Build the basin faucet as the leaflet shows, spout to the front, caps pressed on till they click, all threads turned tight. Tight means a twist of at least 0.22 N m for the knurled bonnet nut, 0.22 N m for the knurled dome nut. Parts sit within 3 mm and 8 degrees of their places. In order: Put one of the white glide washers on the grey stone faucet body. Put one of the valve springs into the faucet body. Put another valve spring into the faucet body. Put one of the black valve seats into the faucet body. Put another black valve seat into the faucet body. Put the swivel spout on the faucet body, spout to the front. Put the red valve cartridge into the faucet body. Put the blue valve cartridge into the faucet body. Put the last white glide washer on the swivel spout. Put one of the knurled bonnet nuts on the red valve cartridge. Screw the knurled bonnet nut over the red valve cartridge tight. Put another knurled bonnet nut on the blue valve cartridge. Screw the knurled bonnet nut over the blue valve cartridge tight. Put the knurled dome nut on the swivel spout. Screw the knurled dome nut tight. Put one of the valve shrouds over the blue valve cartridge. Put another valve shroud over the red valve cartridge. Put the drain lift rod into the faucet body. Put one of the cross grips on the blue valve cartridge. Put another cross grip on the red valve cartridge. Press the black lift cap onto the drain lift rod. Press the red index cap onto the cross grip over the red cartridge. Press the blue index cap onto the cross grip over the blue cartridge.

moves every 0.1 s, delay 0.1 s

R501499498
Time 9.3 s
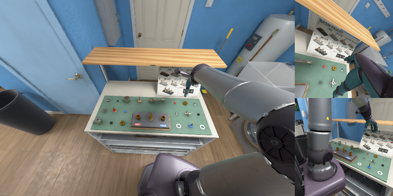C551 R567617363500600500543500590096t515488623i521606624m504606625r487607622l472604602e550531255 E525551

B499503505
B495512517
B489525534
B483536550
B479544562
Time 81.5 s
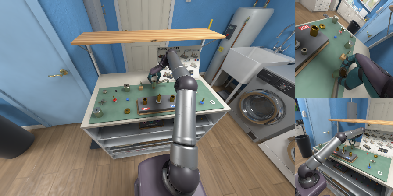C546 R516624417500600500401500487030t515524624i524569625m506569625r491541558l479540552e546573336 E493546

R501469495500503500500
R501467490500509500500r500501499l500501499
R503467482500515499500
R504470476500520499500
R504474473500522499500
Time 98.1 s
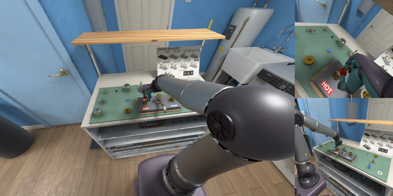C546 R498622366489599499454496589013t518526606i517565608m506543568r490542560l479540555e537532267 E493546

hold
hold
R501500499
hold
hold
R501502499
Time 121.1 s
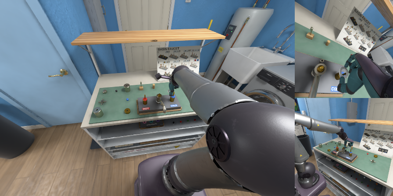C546 R537612370501600500517500599020t517522607i517570608m506545565r490542558l478541552e534532259 E493546

R464512497
R479513498
R491510499500499500500t500502499i500496499m500499501l501500501
Rm500499502r500499501
Rr500499502l501500502
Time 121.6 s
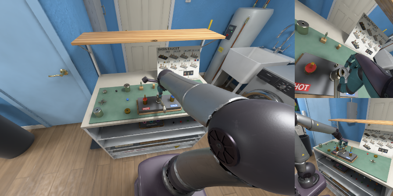C546 R522616369500600500513500599020t517522607i517570608m506545565r490542558l478541552e535532260 E493546

R501500499m500500502
hold
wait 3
R502500500
R503500500
hold
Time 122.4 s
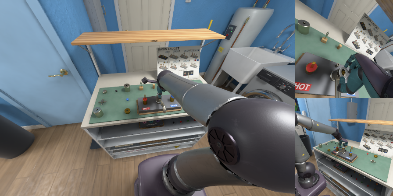C546 R522617369500600500513500599020t517522607i517570608m506544567r490541560l479540554e535532261 E493546

hold
hold
R501502499
R501504499
R501505499
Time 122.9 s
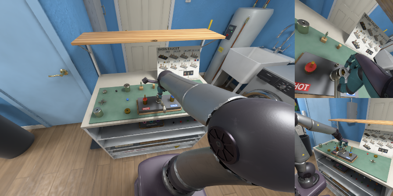C546 R523617369500600500513500599020t517522607i517570608m506544567r490541560l479540554e535532261 E493546

R500505499
R500505500
R500505500
hold
hold
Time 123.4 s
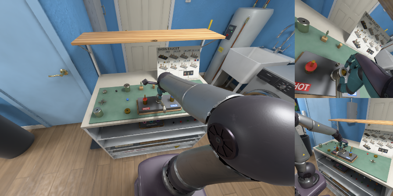C546 R522620369500600500513500599020t517522607i517570608m506544567r490541560l479540554e535532262 E493546

R501501499
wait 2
Rt500501499i501498499
Rt499500500i500500501
Rt500498500i500502500
Rt499495500i499504500
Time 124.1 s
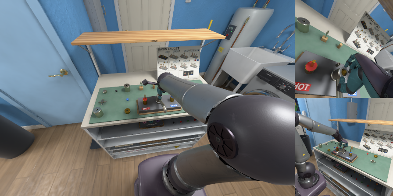C546 R522620369500600500513500599020t517522607i517570608m506544567r490541560l479540554e535532262 E493546

Rt499493501i499508500m500500502r500500502l500500501
Rt499496500i499506500m500500504r500499503l500500502
Rm500500505r500499504l500500503
Rm500500504r500499503
Rl500500502
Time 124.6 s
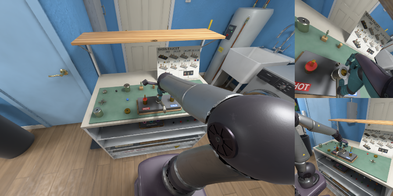C546 R523620369500600500513500599030t516516607i516578608m506544571r490541563l479540556e535532262 E493546

Rm500500502r500500502
R501499499i500499500l500499501
hold
R501496499l500499501
R501492499
R501485500
R500478500
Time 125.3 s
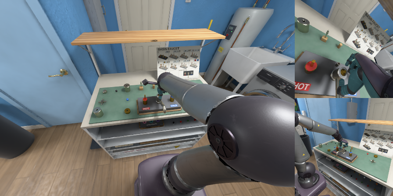C546 R523619369500600500513500599029t516516607i516577608m506544574r490540566l478539559e535532261 E493546

R500476500l501500500
R500478499
R501484499
R501491499
hold
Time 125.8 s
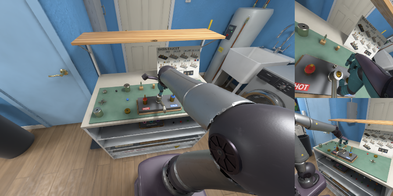C546 R523611369500600500513500599029t516516607i516577608m506544574r490540566l479539559e534532258 E493546

hold
hold
hold
Rt501499504i500503505m500500504
Rt504492512i501512514m499503522
Rt500482516i503522516m499526543
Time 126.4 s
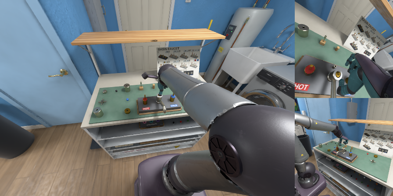C546 R523610369500600500513500599031t516515609i516580612m506543577r490540566l479539559e534532258 E493546

Rt498476511i505522509m500552543
Rt498482505i506511503m501555526
Rt499490500i505505500m501534506
Rt499496499i503502500m501517500
hold
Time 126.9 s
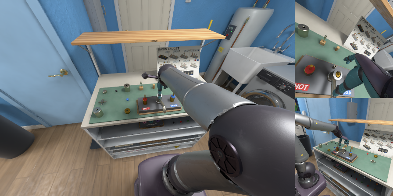C546 R523610369500600500513500599096t516489623i523605625m506601625r490540566l479539559e534532258 E493546

R500499499t499507501i500494501m500492500
R496496498500499500500t500516501i500486501m500488500
R489492496500496500500t500515501i500487500m500488500
R476490492500492500500t500512500i500490500m500488500
R463491488500488501500t500511500i500489500m500488500
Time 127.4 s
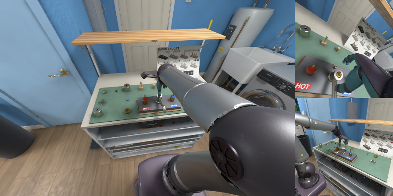C546 R520609369500600500510500599073t515503624i523591625m506593625r490540566l479539559e534532257 E493546

R450495484500484501500t500507500i500495500m500494500
R441500481500482500500t500505500i500496500m500495500
R436506480500480500500t500501500i501500500m500499500
R435511479500480500500t500505500i500497500m500497500r500500498l500500499
R436518480500480501500t500501500i500499500m500499500r499500500l500500501
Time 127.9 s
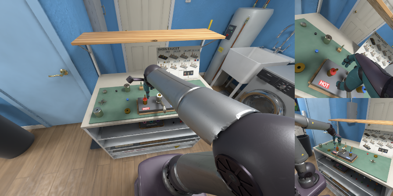C546 R498608362501600500487500599056t515512624i524583626m506582625r490540566l479539559e534532255 E493546

R438524480500480501500t500505500i500497500m500496500r500500499l500500499
R441532481500481501500t500498500i500499500m500499500r500500501l500500501
R445537482500483501500t500498500
R455541485500486501500m500501500
R465540489500489501500
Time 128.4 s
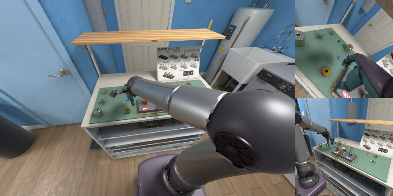C546 R474620355500600500461500592052t515513624i524581626m506580625r490540566l479539560e535532264 E493546

R479534493500493501500e499503534
R489527496
R496516498
R499507498500499500500
hold
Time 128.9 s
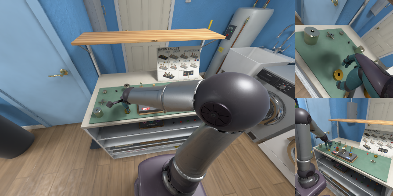C546 R466632352500600500454500589053t515513624i524581626m506581625r490540566l479539560e535533277 E493546

hold
hold
R502505500
R503511500
R503516500
R502517499
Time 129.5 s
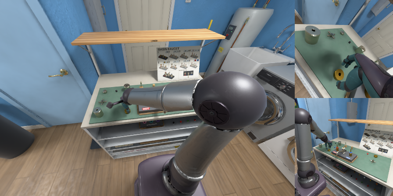C546 R466634353500600500453500589053t515513624i524581626m506581625r490540566l479539560e535533278 E493546

R501515499
R501512499
R501507499
hold
hold
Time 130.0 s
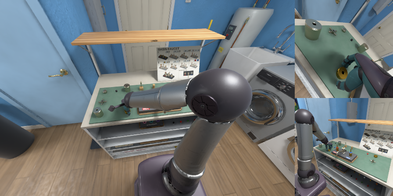C546 R466640353500600500453500588053t515513624i524581626m506581625r490540566l479539560e533534282 E493546

hold
Rt500506500i500494500m500494500
Rt500512500i500488500m500488500
Rt500512500i500488500m500488500
Rt500505499i500497499m500497499
Rt501518496i499494498m500493497r500500498l500500498
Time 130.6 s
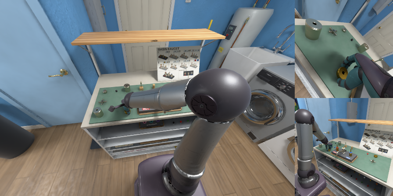C546 R466640352500600500453500588036t515521625i524571626m506572626r490540566l479539560e533534282 E493546

Rt503534488i498486496m499485494r500500497
R501498499t505541482i498480494m499480491l501500497
R501493500t504539483r500500497
R502486500t504540483i497477493m500476490r500500497l501501497
R504475501t503538484i497478493m500476491r500500497
